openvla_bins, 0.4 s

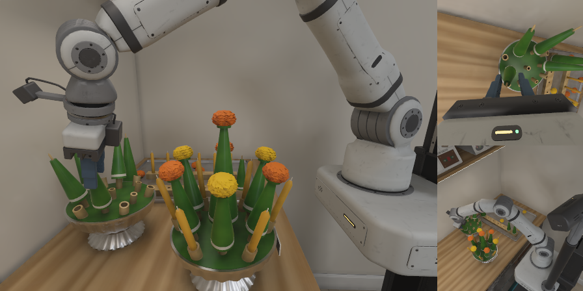R -235 54 419, -23 83 50, -16 -54 83, 36. Base. Camera 1156, 0 -96 -26

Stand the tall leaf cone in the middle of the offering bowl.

129 121 123 128 128 128 93 128 128 128
